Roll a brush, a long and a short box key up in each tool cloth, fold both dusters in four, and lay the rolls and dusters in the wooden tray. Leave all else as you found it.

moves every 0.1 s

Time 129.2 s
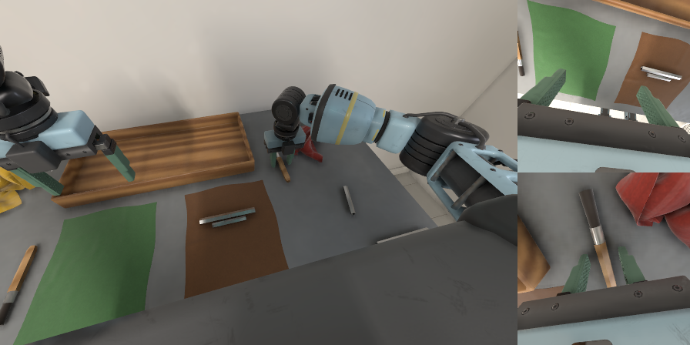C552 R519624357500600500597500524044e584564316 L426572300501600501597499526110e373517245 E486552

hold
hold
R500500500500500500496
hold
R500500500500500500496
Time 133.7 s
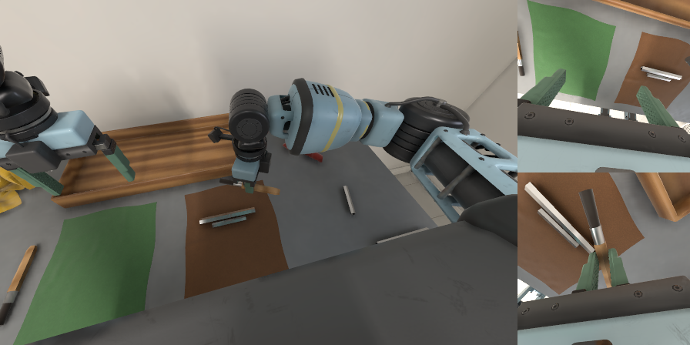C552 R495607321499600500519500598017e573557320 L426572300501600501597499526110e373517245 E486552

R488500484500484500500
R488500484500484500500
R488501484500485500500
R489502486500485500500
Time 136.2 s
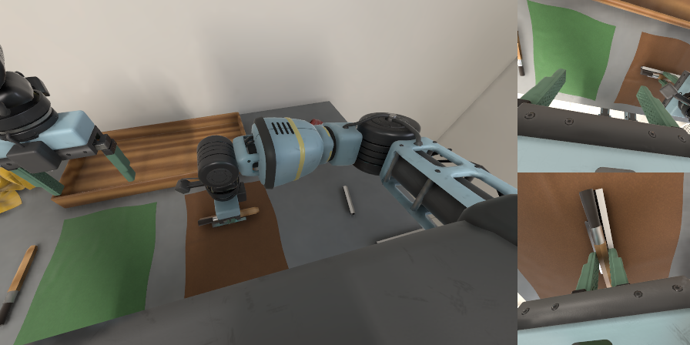C552 R482620308500600500475500597017e559564318 L426572301501600501597499526110e373517245 E486552

R500500500
hold
hold
hold
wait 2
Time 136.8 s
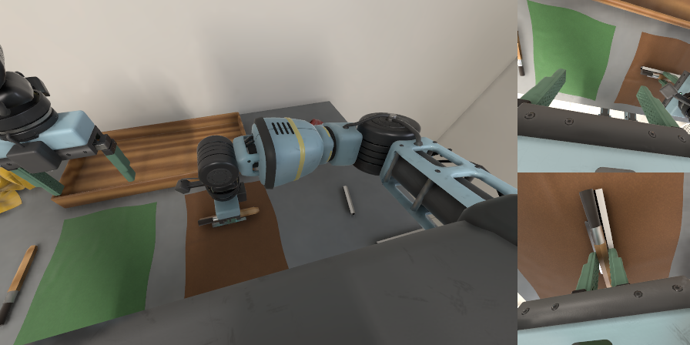C552 R482620308500600500475500597017e559564318 L426572301501600501597499526110e373517245 E486552

R500500500500500500513
hold
hold
hold
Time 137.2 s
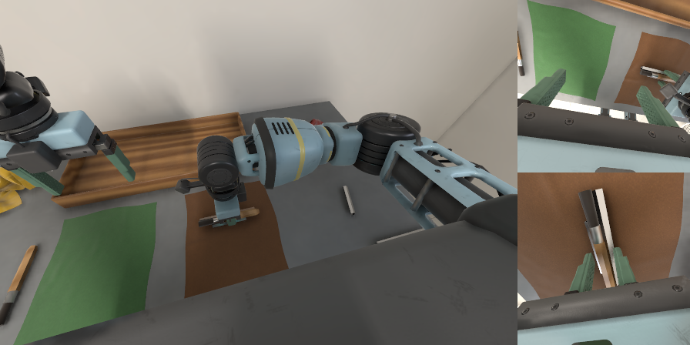C552 R482620308500600500475500597030e559564318 L426572301501600501597499526110e373517245 E486552

hold
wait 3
R500493500
R500487500
R500485500
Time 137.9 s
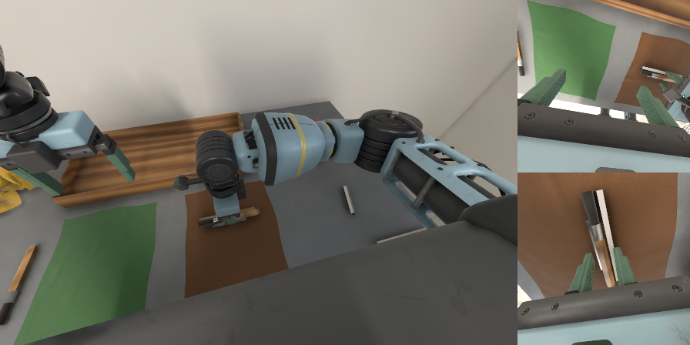C552 R482617308500600500475500597030e559562319 L426572301501600501597499526110e373517245 E486552

R500486500500500501500
R500491500
hold
hold
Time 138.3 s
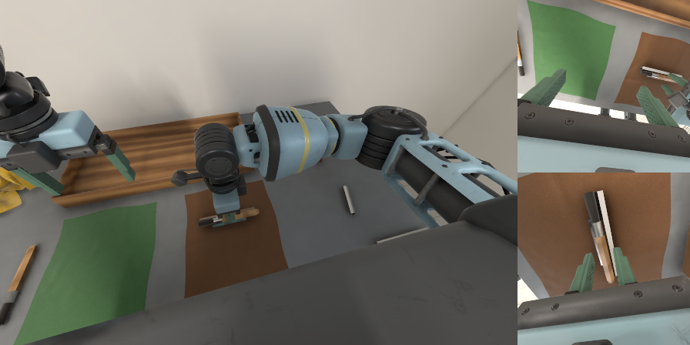C552 R482614308499600500475500597030e559561319 L426572301501600501597499526110e373517245 E486552

R500497507500500499504
R502495514
R506496523
R509499530
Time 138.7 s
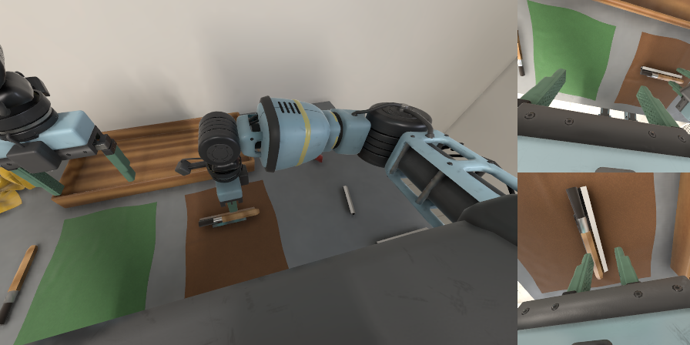C552 R484612315500600500475500597034e560559320 L426572301501600501597499526110e373517245 E486552

R511502533
R512504533
R512505532
R511505531
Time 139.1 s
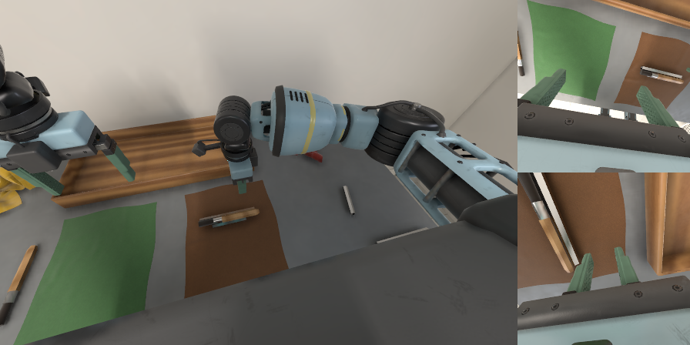C552 R489614330500600500475500597034e565559320 L426572301501600501597499526110e373517245 E486552

R509505525
R507503518
R504501509
R501500503
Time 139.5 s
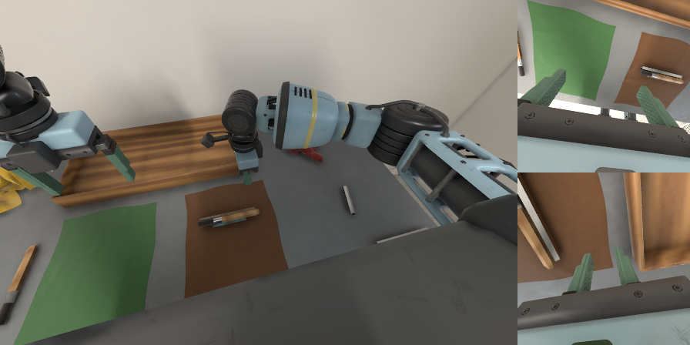C552 R492615336500600500475500597034e567559320 L426572301501600501597499526110e373517245 E486552

hold
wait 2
L501500500
L504501500500499498500
L509502499499498495500
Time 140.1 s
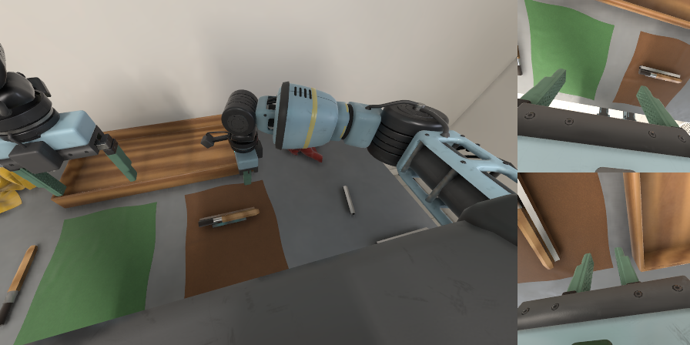C552 R491615336500600500475500597034e567559320 L428572300503600501596497527110e373518245 E486552

L513502499498496493500
L518502500498495491500e501502503
L523502499498494489500e501501502
Re500497501 L526502499497492487500e501502502
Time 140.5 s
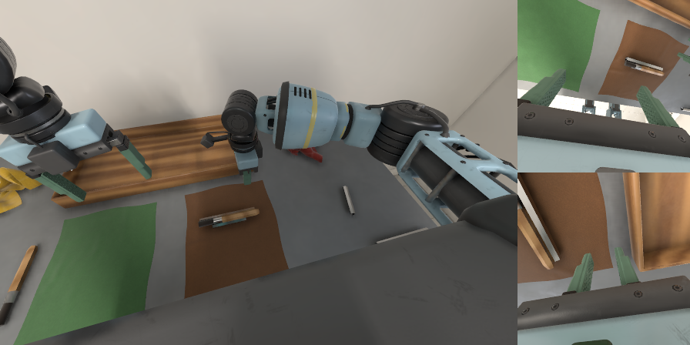C552 R491615336500600500475500597034e567559320 L436573300518598498592484535110e374518246 E486552

L530501499496491484500e500505503
L534497500495489482500e500505504
L536496500493487481500e501505505
L538492502492485479500e501505504
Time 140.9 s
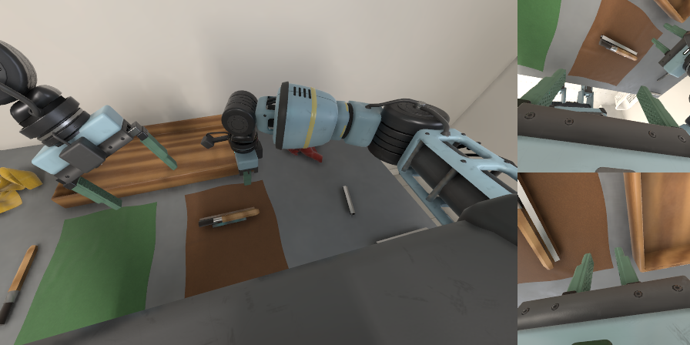C552 R491615336500600500475500597034e567558320 L451572301544590496577464553110e374521248 E486552

L540488504490483478500e500507504
L540485506488481477500e501507505
L539481510486479475500e501508505
L536477515483477474500e500508504
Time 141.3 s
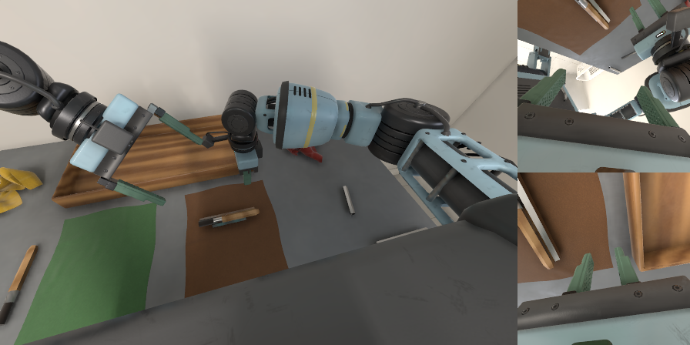C552 R491615336500600500475500597034e567558320 L469565304574567499542455579110e375523250 E486552

L532476519480475474500e500512505
L528474524478473474500e501513506
L522473530476472474500e501510505
L515477535474471474500e501511505
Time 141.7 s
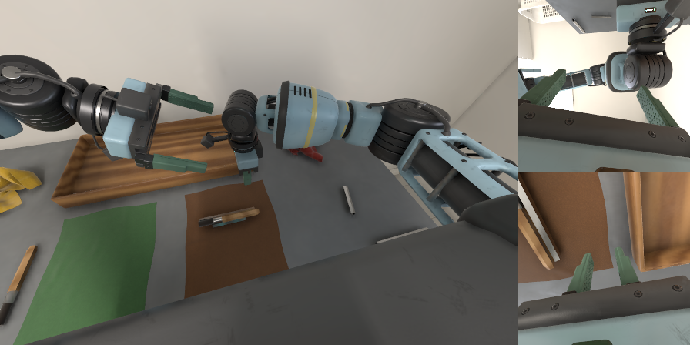C552 R491615336500600500475500597034e567558320 L480553316592535516491480598110e375527253 E486552

L507481540472470474500e501512505
L499487545469469474500e501513505
L491495547467469474500e502512505
L484504547466469475500
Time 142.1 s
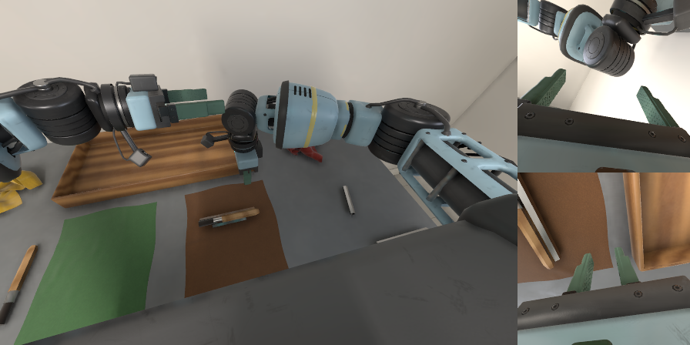C552 R491615337500600500475500597034e567558320 L478549336587514547451537579110e376533255 E486552

L478515545465468476500
L475524542465468477500
L474528537466468479500
L477530530468470483500e506510509
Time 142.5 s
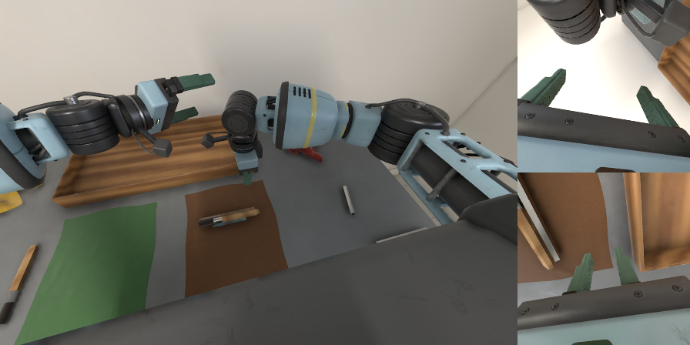C552 R491615336500600500475500597034e567558320 L467560353562520576448583521110e378538258 E486552

L482530523471472486500e509509512
L485533517471474488500e511508513
L486532509472475490500e511506512
L487536501472477492500e512507512
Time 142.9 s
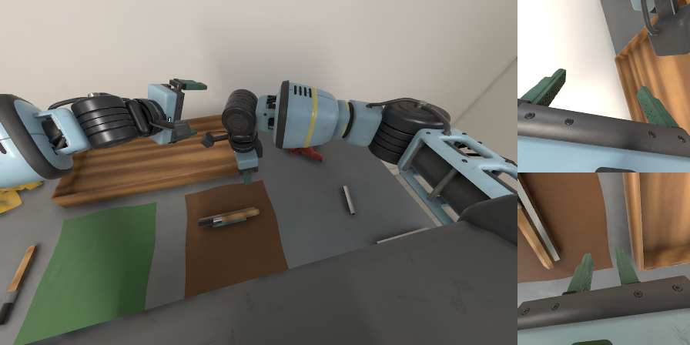C552 R491615336500600500475500597034e567558320 L460574359537546581467588465110e382541263 E486552

L488535496473478494500e512507512
L489529493475479496500e512507511
L489528489476480498500e511508510
L490523486478482499500e510507509
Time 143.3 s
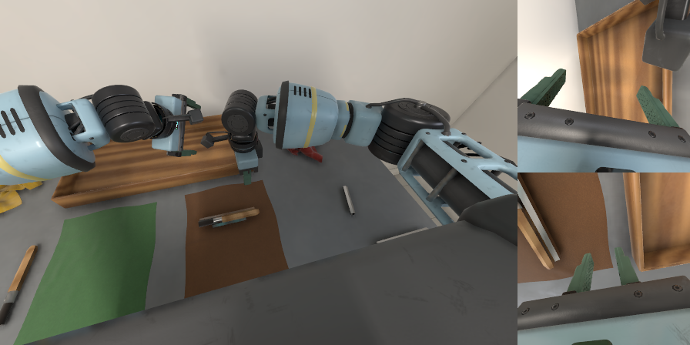C552 R491615336500600500475500597034e567558320 L455587355518573566490568428110e387544268 E486552

L492522482478484499500e510508508
L493517480479486499500e509507507
L495515478480487500500e509507507
L497515476480489501500e509508507
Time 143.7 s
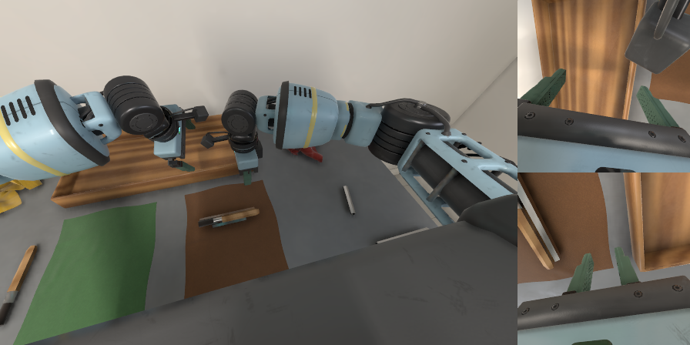C552 R492615336500600500475500597034e567558320 L453595345507590543508542410110e391548271 E486552

L499510476482491501500e509506506
L499508477483492501500e508506505
L500505478484493501500e508505505
L500504479486494501500e507505504
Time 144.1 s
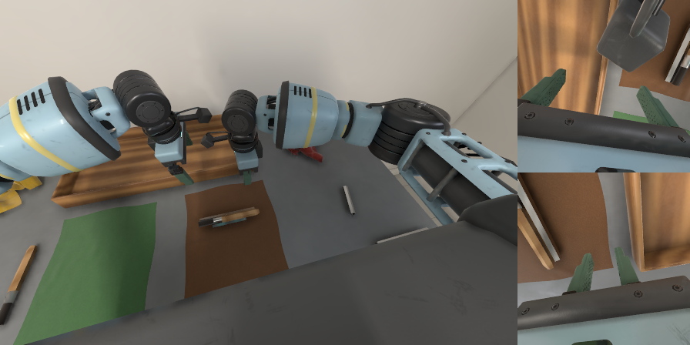C552 R491615336500600500475500597034e567558320 L453598335503598519519519404110e394551273 E486552

L500502481488496502500e506504503
L500501484490497501500e505504503
L500501487491497501500e504504503
L500501489492498501500e504503502
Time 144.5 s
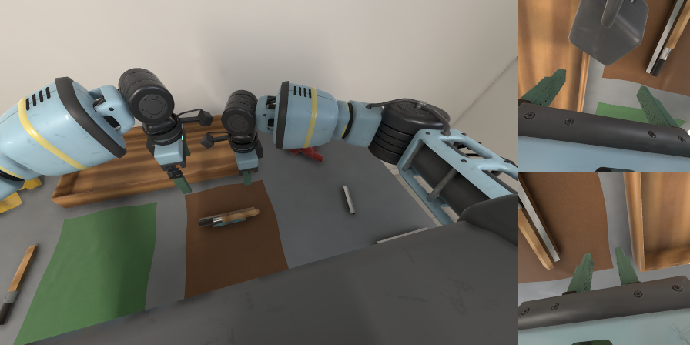C552 R491615336500600500475500597034e567558320 L453599328501600504524504403110e396552274 E486552

L501500492495499501500e503502502
L501499495497499500500
L500500497
hold
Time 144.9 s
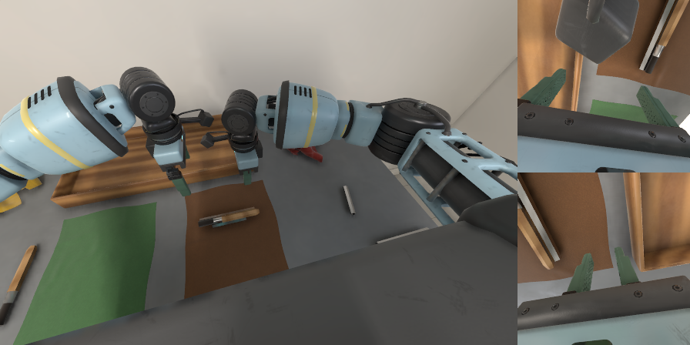C552 R491615336500600500475500597034e567558320 L453598326500600500525500403110e397553275 E486552

hold
hold
R500501499500500500504 L501505500500500501460
R501502499 L502509500500500501460
R501502498 L504514500500500500460
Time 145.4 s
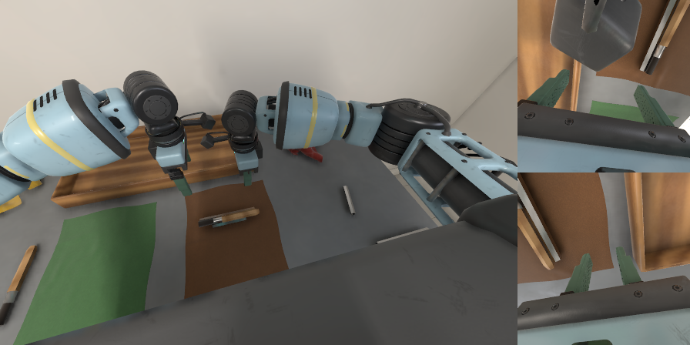C552 R492615336500600500475500597038e567558320 L453600326500600500525500403093e398554275 E486552

R501502498 L505517500500500500460
R501503497 L505519500499500500460
R501504498 L505519500500500500474
R501504498 L505519500
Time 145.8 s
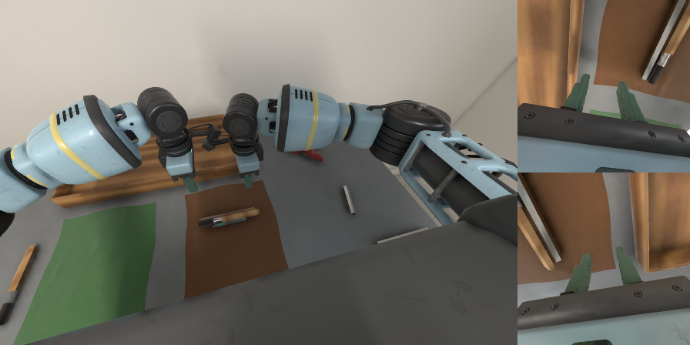C552 R492616335500600500475500597038e568559320 L456608326500600500525500403038e399558275 E486552

R500504498 L505519499
R500506498 L504518500
R501508498499500500500 L503519500
R501511499 L502520500
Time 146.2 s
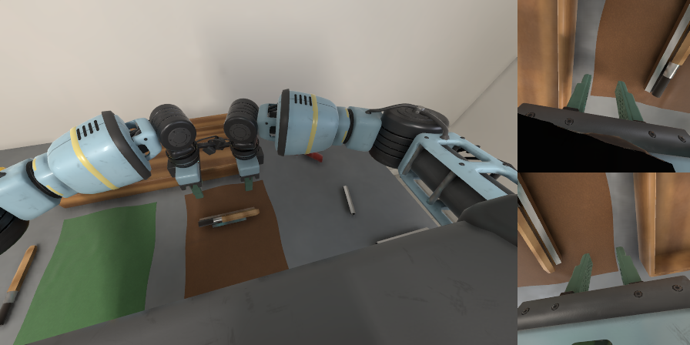C552 R492619334500600499475501597038e568561319 L457617326500600500525500403038e401562275 E486552

R500512500 L501519500
R500511500 L500515499
R500508500 L500510500
L500506500
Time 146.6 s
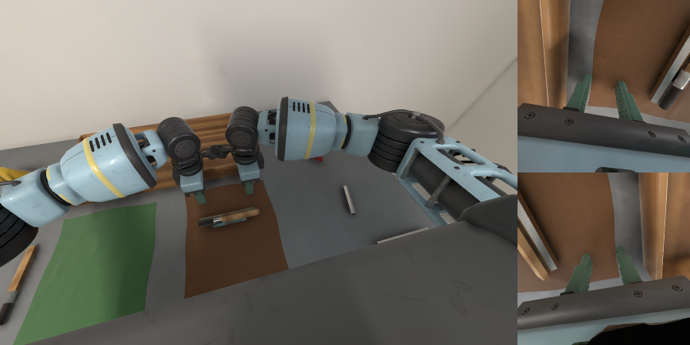C552 R492623334500600499475501597038e568563319 L458623326499600500525500403038e402566274 E486552

hold
hold
R500501500
R500502500 L500502500
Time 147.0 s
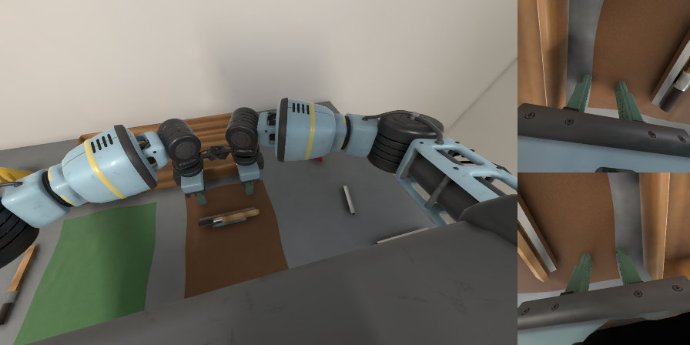C552 R492624334500600499475501597038e568563319 L458624326500600500525500403038e402566274 E486552

R500503500
R500503500
R500503500
R499503500 L500503500
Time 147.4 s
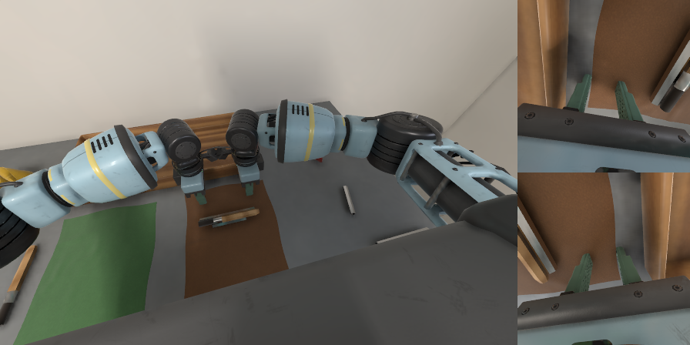C552 R492625334500600499475501597038e568564319 L458624327500600500525500403038e402566275 E486552

R500503500
hold
R500503500
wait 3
R500503500500500500495 L500502500499500500495
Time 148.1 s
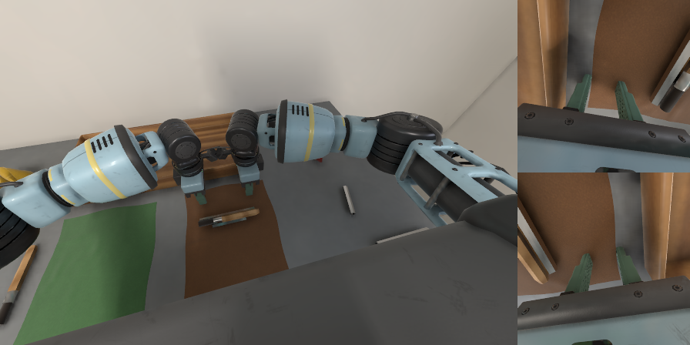C552 R492625334500600500475500597038e568564319 L458624327500600500525500403037e402566275 E486552

hold
R500503500499500500495 L500502500500500500495
R500503500499500500495
R500503500500500500495 L499503500499500500495
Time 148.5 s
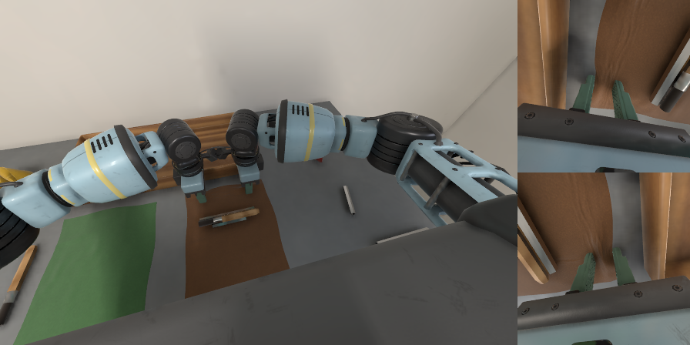C552 R492625334500600500475500597026e568564319 L458624327500600500525500403024e402566274 E486552

R500503499500500500495
R501503500499500500495 L500503499500500500495
R501503500499500500495
R500503500500500500495 L499503500499501501495
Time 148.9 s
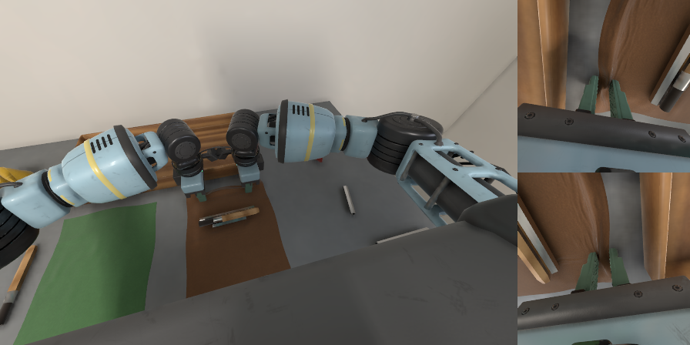C552 R492625334500600499475500597016e568564319 L458624326500600500525500403014e401566274 E486552

R500503500500500499495
R501503500500500499495 L500502500500500500496
R501503500500500500496
R501503500500500500497 L500503500500500500497
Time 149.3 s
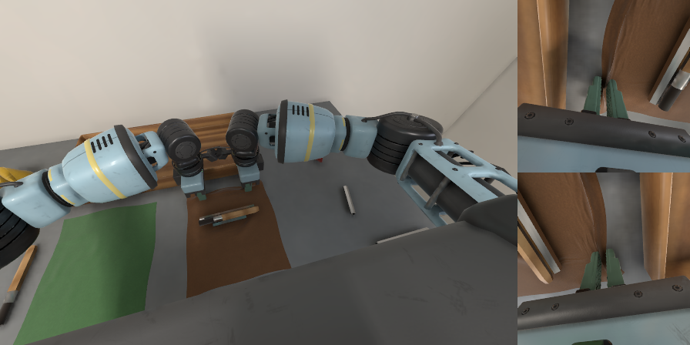C552 R492625334500600500475500597008e568564319 L458624327500600500524500403006e402566275 E486552

R501503500499500500497
L499503500499500500497
R500503500500500500497
hold
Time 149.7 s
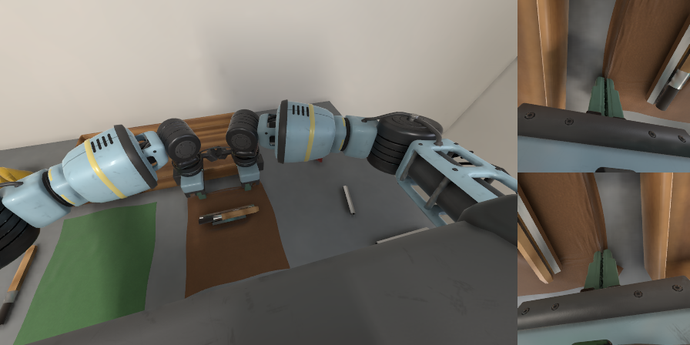C552 R492625334500600500475500597002e568564319 L458624327500600500524500403002e402566275 E486552

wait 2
L499502500500500501505
R501504500499501499505
R501503500 L499503500
R501503500500500500500
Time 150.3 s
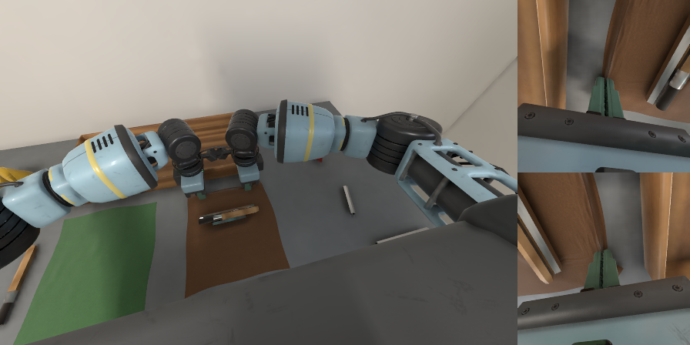C552 R492625334500600499476501597002e567564319 L458624327500600500524500403002e402566275 E486552

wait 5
R501504500
hold
R501503500
hold
hold
hold
R501501500 L499500499
R501497499 L500497499
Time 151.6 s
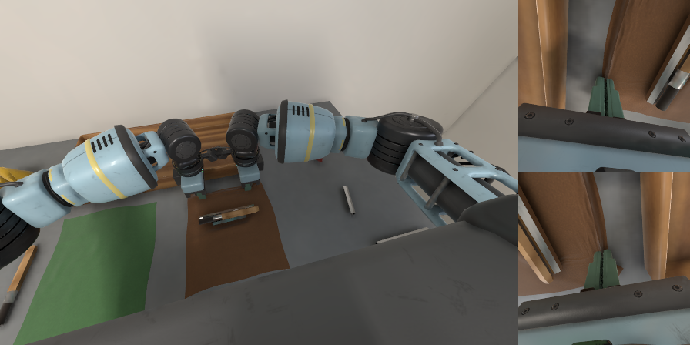C552 R492625334500600500475500597002e568564319 L458624326500600500524500403002e402566274 E486552

R501492498 L500492499
R501489498 L501488497
R501488496501500500500 L502488495501500500500
R501489495503500500500 L502489495502500500500
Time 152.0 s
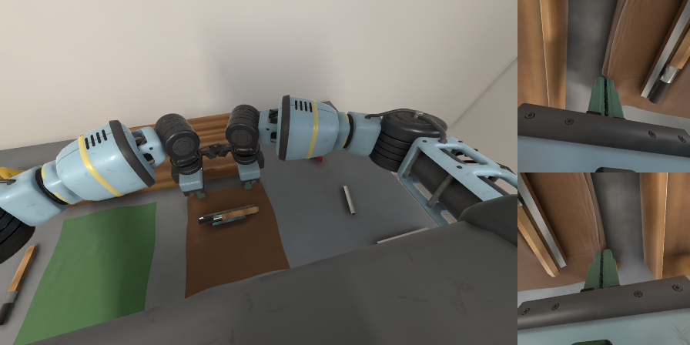C552 R492620333500600500476500597002e569562319 L458619325499600501524501403002e401565274 E486552

R502489495504500501500 L501489495504500501500
R502490494505500501500 L501490493506499501500
R502491492506500501500 L502491492506500501500
R502492491506500501500 L502492492506500502500
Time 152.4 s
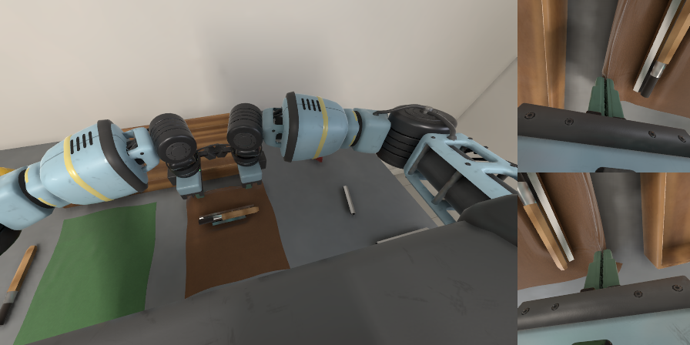C552 R493616330498600508475492597002e571560319 L459615322498600508525509403002e398563273 E486552

R503493492507500501500 L502493492507500502500
R503494492508500502500 L502494491507500502500
R502495490508500502500 L502495490508500502500
R503496490508500502500 L502495490508500502500
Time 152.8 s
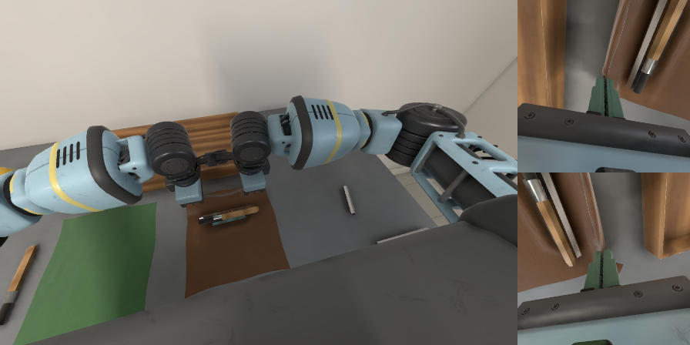C552 R494613326495598520476480595002e574559319 L460612318495598520524520405002e395562271 E486552

R503496490508500502500 L502495490508500502500
R503496490508501502500e502496500 L502496491508500502500
R502497492506501501500 L502497492506500502500
R501498495504500501500 L501498494504500501500
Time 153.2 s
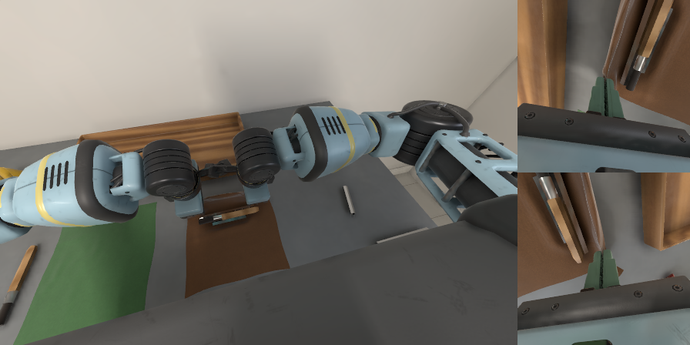C552 R495611322492595531477468592002e575558319 L461610314492595531523532408002e394562271 E486552

R501499497 L501499497
hold
hold
hold
L500500500501500500500
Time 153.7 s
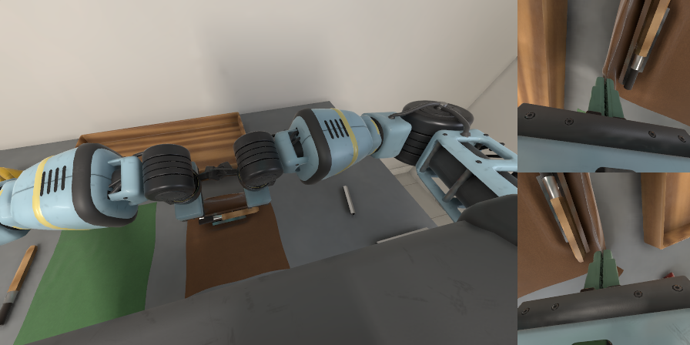C552 R495611321492594532477467592002e576558319 L461610313492594532523533409002e394562270 E486552

R500500498502500500500 L500500498502500501500
R501500496503500500500 L501501496503500501500
R501501496504500500500 L501501495503500501500
R501501496504500501500 L501500495503500501500e499498500
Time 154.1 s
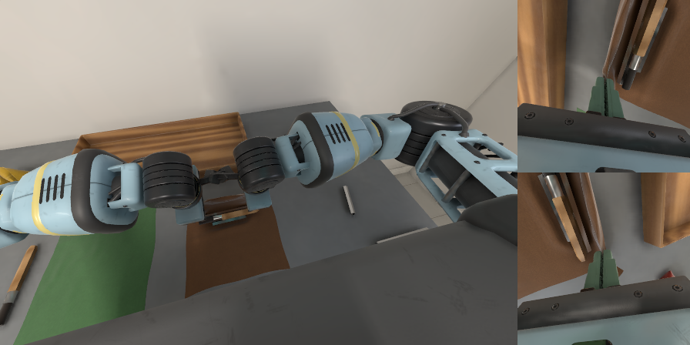C552 R496611320492593536477463590002e575558319 L462610312491593536523537410002e394563270 E486552

R501500495504500501500 L501500496504500501500e499497500
R501500495503500501500 L501500496504500501500
R501500495503500501500 L501500495503500501500
R501500496503500500500 L501501495503500501500
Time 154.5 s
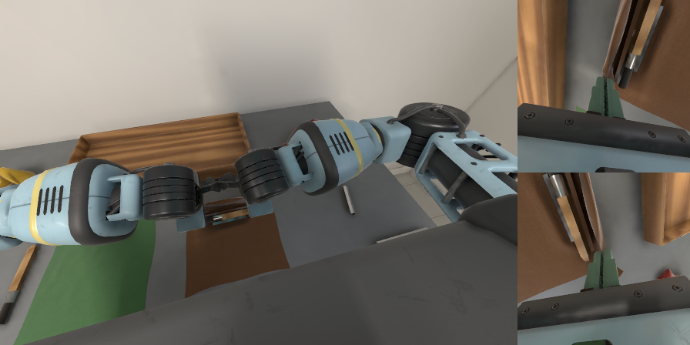C552 R496611318490591541478458588002e575559319 L462610310489591541522542412002e393562270 E486552

R501501496504500500500 L501500495504500501500
R501501495504500501500 L501500495504500501500
R501500495504500501500 L501501495503500501500
R502500496503500501500 L501501496503500501500
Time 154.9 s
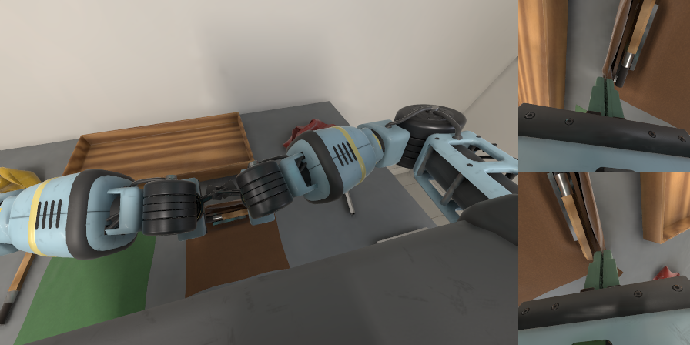C552 R497611316489588546478453585002e575560319 L463610308488588546521547415002e394563270 E486552

R501501496503500501500 L501501496504500501500
R501502496504500500500 L501501496504500501500
R501501495504500500500 L501502495503500501500
R501501495503500501500 L501501495503500501500
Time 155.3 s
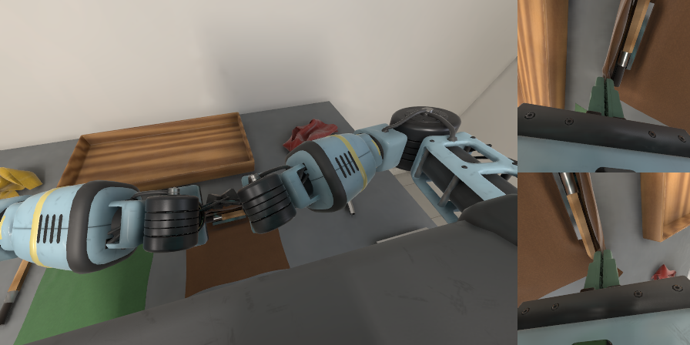C552 R497612314488585551479448583002e574561319 L463611306487585550521552417002e394564270 E486552

R501502496503500501500 L501501496504500501500
R502502496504500501500 L501502496504500501500
R501502496504500501500 L501502496503500501500
R501502496503500501500 L501502496503499501500
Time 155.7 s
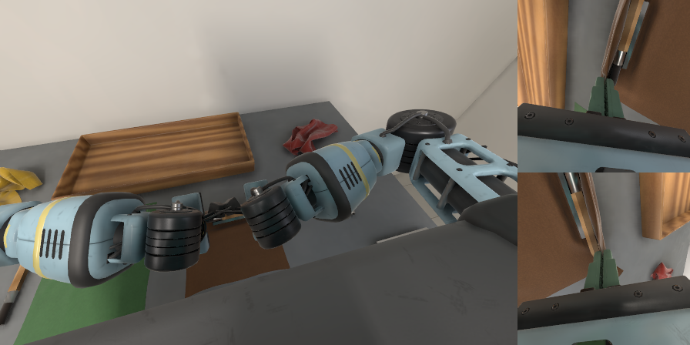C552 R498612312486582555480443580002e573562319 L464611304486582555520557420002e395566270 E486552

R501502496503500501500 L501502496504500501500
R501503496504500500500 L501503496504500501500
R501503496504500500500 L501503496504500501500
R501503496504500501500 L501503496504500501500
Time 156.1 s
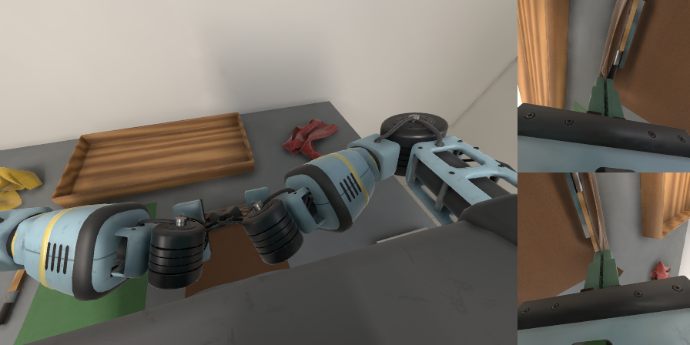C552 R498614310486579559480439577002e571564318 L464613303484579560519562424002e396567270 E486552

R501502496504500501500 L501502496503500500500
R501503496503500501500 L501503496503500500500
R501504497502500501500 L500504496503500501500
R501504497502500500500 L500503496
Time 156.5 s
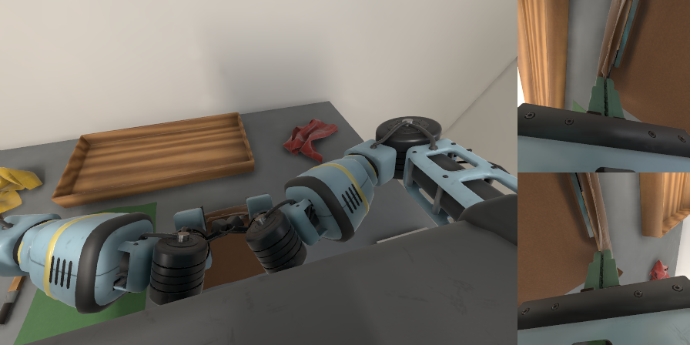C552 R498615309484576563481435574002e570566318 L465614301484576564518566427002e397569270 E486552

R501503496502500500500 L501503497502500501500
R501503497502500501500e496501500 L501504497
R501504497502500501500e497501500 L501504497502500500500
R501504497502500500500 L500504497503500500500
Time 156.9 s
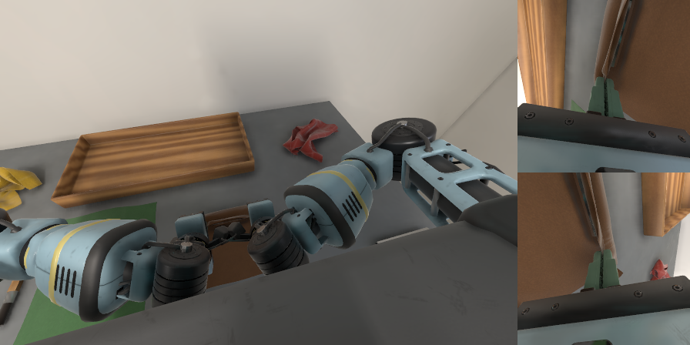C552 R499616307483574565482433571002e569567318 L465615299483574565518568428002e398571270 E486552

R501504497502500500500 L500504497
R501504497502501501500 L501504496502500501500
R501504497502501501500 L501503497502500501500
R501504497502500500500 L501504497502500501500
